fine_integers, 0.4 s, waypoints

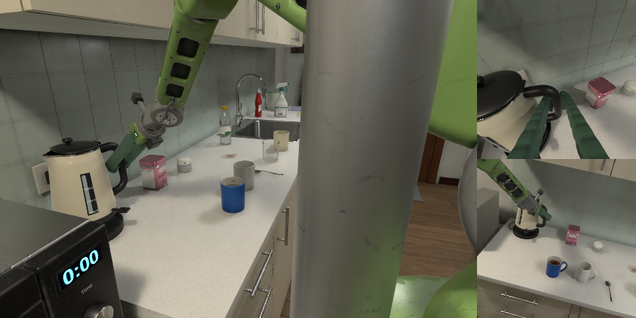R 514 786 170, 22 77 -61, 97 -26 2, 18. Camera -128 145 469, 88 34 -33, 36 -93 -2
51377,78577,17030,-19126,-14902,-9682,1850

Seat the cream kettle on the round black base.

51052,78296,17299,-19106,-14658,-9453,30
